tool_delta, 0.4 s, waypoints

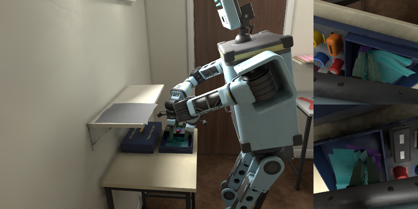R 41 709 1295, -8 98 -17, 17 18 97, 9. L 130 711 1276, -26 94 20, -22 14 -97, 8. Base. Camera 751, -3 35 94, 100 8 0

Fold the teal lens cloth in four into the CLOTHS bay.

R500500500500500500512 L500500500500500500512
